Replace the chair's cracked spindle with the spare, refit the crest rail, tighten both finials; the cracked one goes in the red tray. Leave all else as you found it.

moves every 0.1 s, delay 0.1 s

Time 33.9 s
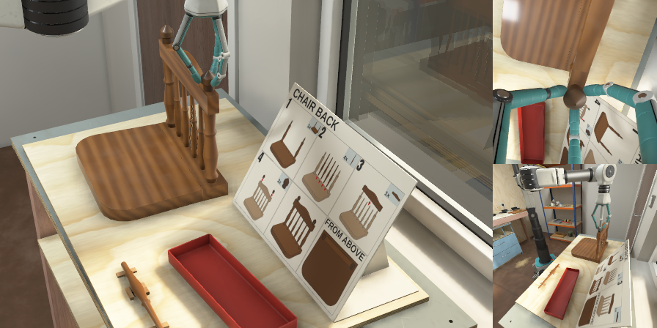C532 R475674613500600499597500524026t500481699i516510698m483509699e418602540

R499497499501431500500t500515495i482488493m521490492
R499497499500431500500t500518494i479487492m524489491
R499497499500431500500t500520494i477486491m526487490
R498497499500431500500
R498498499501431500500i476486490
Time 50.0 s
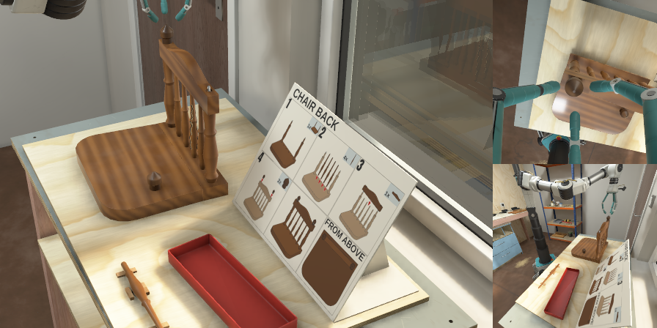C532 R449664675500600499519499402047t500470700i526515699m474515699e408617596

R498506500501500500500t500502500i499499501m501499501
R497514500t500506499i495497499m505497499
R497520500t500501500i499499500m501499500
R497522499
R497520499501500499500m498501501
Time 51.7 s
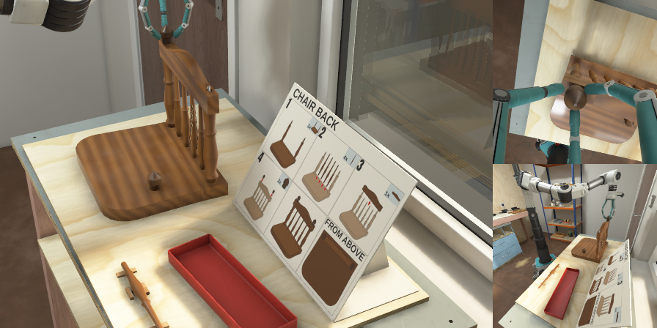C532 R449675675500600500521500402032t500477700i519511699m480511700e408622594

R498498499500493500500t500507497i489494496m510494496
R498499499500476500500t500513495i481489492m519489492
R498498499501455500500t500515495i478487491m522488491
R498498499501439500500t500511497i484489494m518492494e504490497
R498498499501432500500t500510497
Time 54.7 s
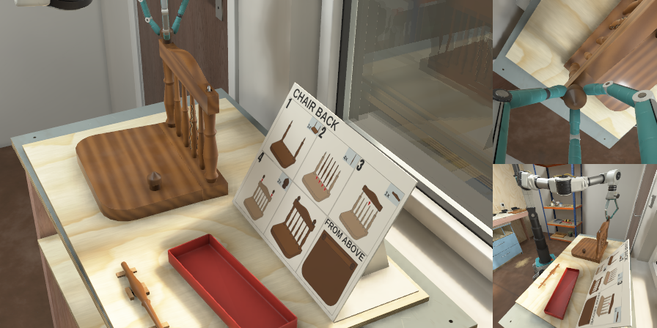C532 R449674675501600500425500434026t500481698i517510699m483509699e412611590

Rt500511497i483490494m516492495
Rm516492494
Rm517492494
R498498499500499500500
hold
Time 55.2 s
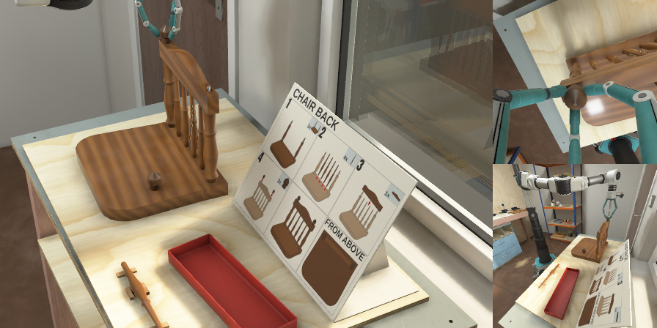C532 R449674675501600501459501409026t500481698i517510699m483510699e412611589

hold
R498498499500501500500t500505498i491494497m509496497
R498498499500506500500t500501500i500500501m500500501
R498498499500525500500t500499500i501501500m499500500e499498504
R498498499500547500500t500499500i501501500m499501500
R498498499500563500500t500498500i501501499m498501499
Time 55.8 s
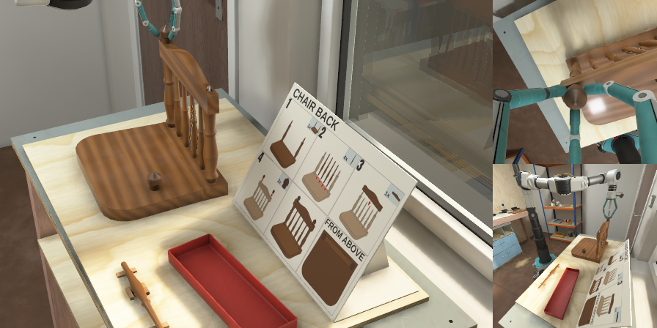C532 R449674675501600500452501412029t500480698i519511700m482511700e412610589

R498498499500570500500t500498500i501501500
R498498499500572500500i501501500m498501500
R498499499500574500500t500499500i502501500m498501500
R499498499500574500500t500498501e497504506
R498498499500574500500t500498501m498501501
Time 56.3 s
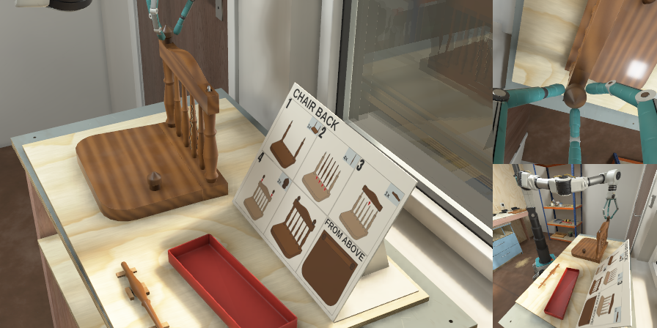C532 R449674675501600500401501488035t500477698i521512699m479512699e412612590

R498498499500574500500t500498501
R498499499500574500500e498501506
R498499499500574500500t500499500
R498498499500574500500
R498498499500574500500
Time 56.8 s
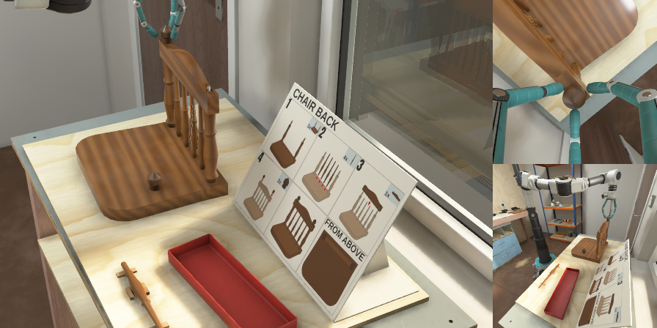C532 R449674675500600499448501586039t500474699i522513699m477513700e411613591

R498498499500574500500
R499498499500574500500
R499498498500574500500
R499499498500574500500e498503504
R498499498500574500500
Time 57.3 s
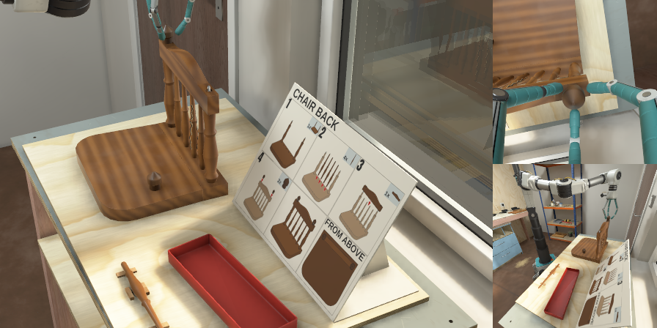C532 R449674675500600499539501592039t500474699i522513699m477513700e410615592

R498498499500573500500
R498498499500573500500
R498499499500574500500
R498499499500574500500
R498498499500574500500e497505502
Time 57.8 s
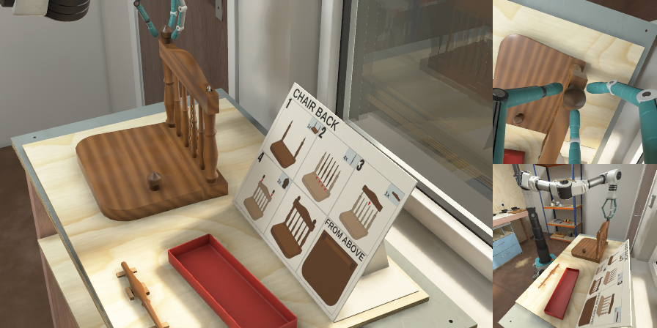C532 R449674675499600500599501514039t500474699i522513699m477513700e410617592

R498498498500574500500
R498498498500574499500
R498498499500570499500
R498499499500551499500
hold
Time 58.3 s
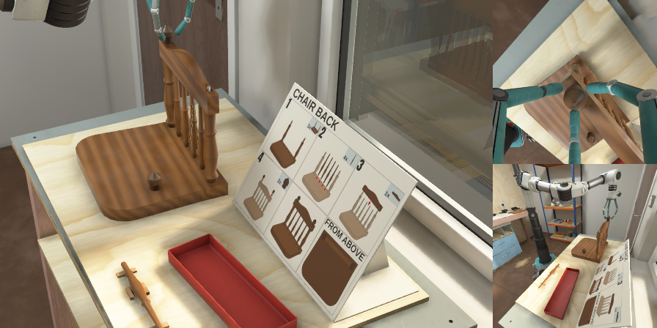C532 R449674675500600501562501422039t500474699i522513699m477513700e409620593

R498498499500511500500
hold
hold
hold
R498498498500499500500t500505500i496498500m505497500
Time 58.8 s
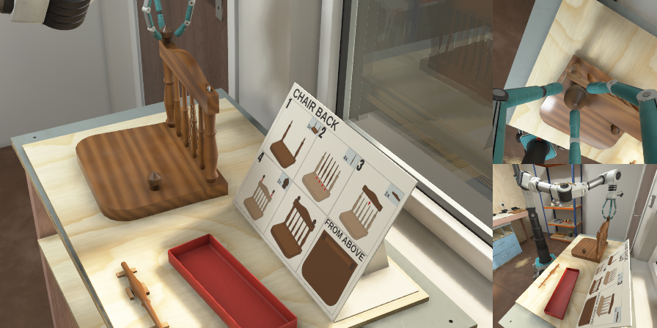C532 R449674675500600501541501409039t500474699i522513699m477513700e408621593

R498498498500498500500
R498498498500497500500t500505500i496498500m505497500
R498499498500493500500t500501500i499499500m502499499
R498499499500474500500t500507498i491494497m511494496
R498498499500453500500t500513496i484490494m517491494
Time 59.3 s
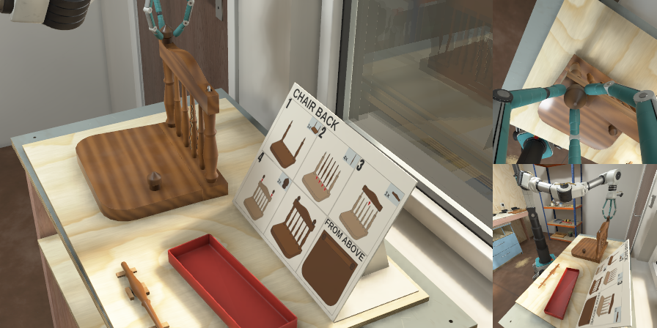C532 R449674675500600500546500411029t500479699i519511699m482510700e408621593

R498498499501438500500t500514495i482489493m519490493e503491499
R498498499501431500500i482489493
R498498499501428500500i482488493m519491493
R498498499500427500500t500513496i482487493m520490493
R498497499500426500500i481487492m521490492
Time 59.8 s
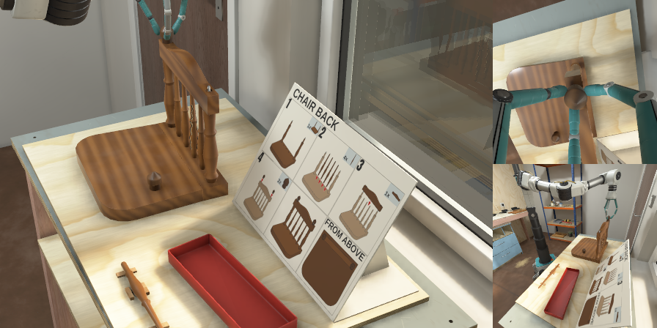C532 R449674675499600500598501479026t500482698i517511699m483509699e409619592

R498497500500426500500t500515495i480486492m522490492
R498498500501426500500i479485491m523489491e502491502
R498498500500427500500t500517494i477484490m526488490
R498497500500427500500t500518494
R498497500500427500500
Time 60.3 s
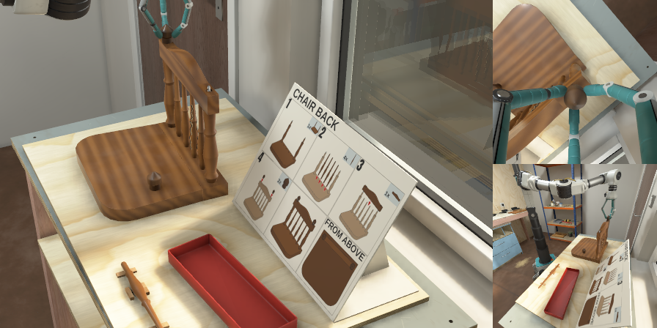C532 R449674675499600500568501573026t500482698i517511699m483509699e410616591

R497497500500426500500
R497497499500426500500
R497497499500426500500
R497497499500427500500e501494502
R497497499500427500500
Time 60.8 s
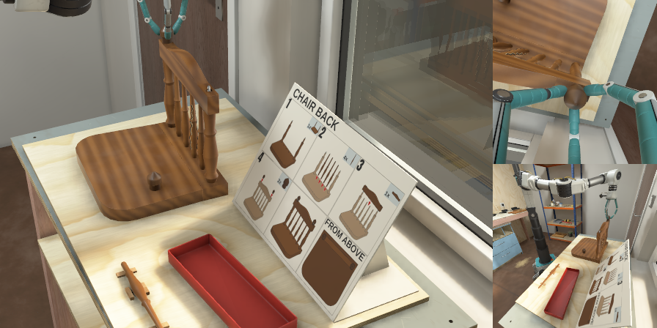C532 R449674675500600499471501596025t500482698i517510699m483509699e411614591

R497497499500427500500
R497497499500426500500i477484490m526489490
R496497499500426500500
R496497499500426500500e500495500
R497497499500427500500e500494501
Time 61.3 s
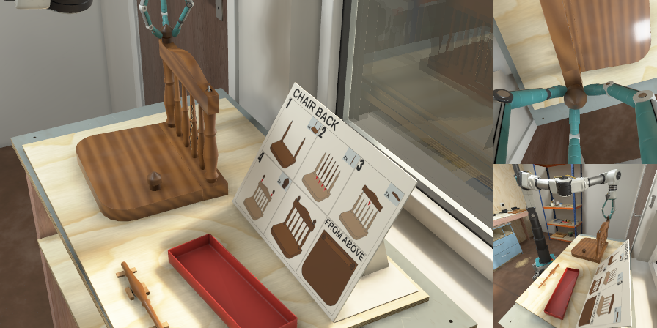C532 R449674675500600500403501524025t500481698i517510699m483509699e411612590

R497497498500427500500
R497497498500427500500
R497497498500426499500
R498497498500430499500
R498497498500449500500
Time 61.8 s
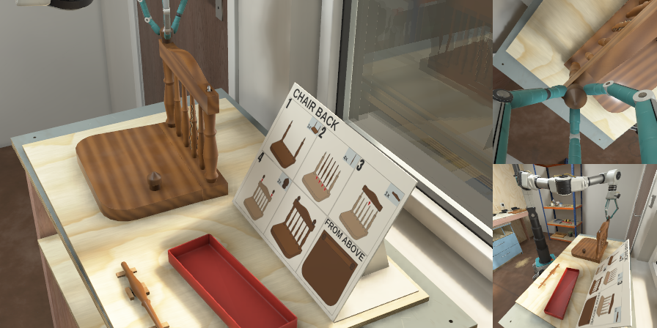C532 R449674675501600500430501429025t500481698i518510699m484509699e412611589

R498497498500472500500
hold
hold
hold
hold
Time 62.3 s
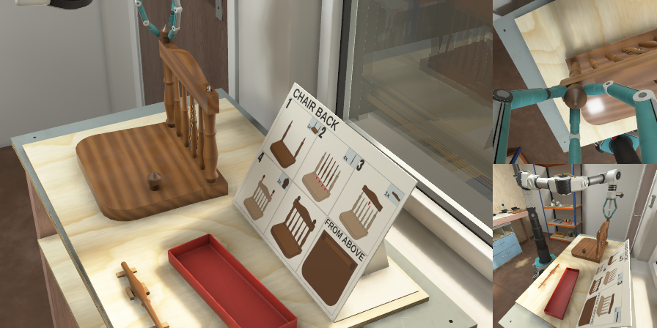C532 R449674675500600500458500409025t500481698i518510699m484509699e412610589

R498497498500501500500t500509497i487492496m513494496
R498497498500506500500t500499500i500500501m500500501
R498498498500525500500i501500500m499500500e499498503
R498498499500546500500t500499500i501501500m499501500
R498498499500562500500t500499500i501501499m499501499
R498498499500570500500t500498500i502502500m498501500
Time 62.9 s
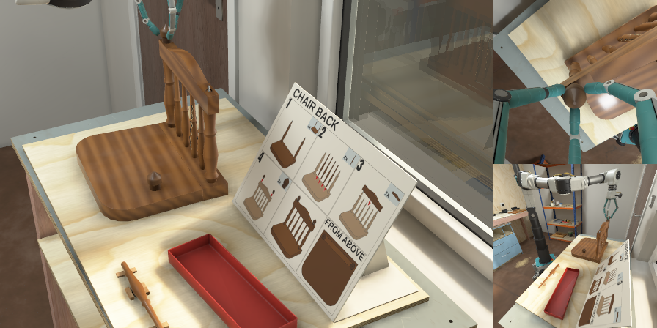C532 R449674675500600500432500427030t500478699i520510699m482510700e412610589

R498499499500573499500i501501500m498501500
R498499499500574500500
R498499499500574500500t500499500i501501500m497502500
R499499499500573500500t500498500e498501507
R499498499500573500500
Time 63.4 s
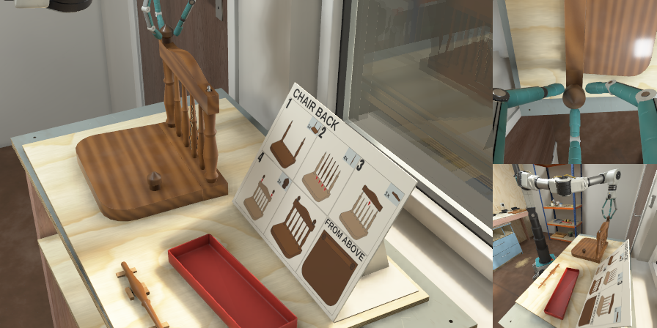C532 R448674675500600500402500521036t500476699i521512699m479512699e412612590

R498498499500573500500
R498498499500574500500
R498498499500574500500
R498499499500574500500
R498498499500574500500
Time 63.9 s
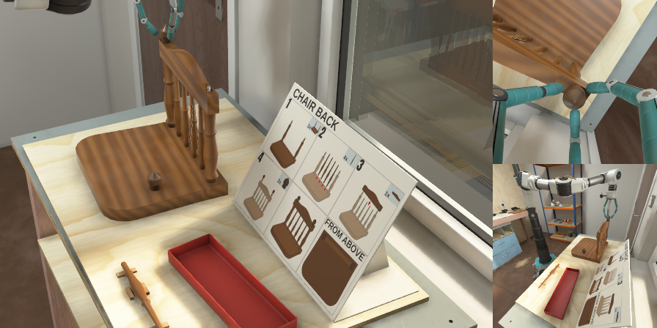C532 R449674675500600499468500595038t500475699i522512699m478513699e411613591

R498498499500573500500e497504505
R499498499500573500500
R499499498500574500500
R498499498500574500500
R498498499500574500500e498503504
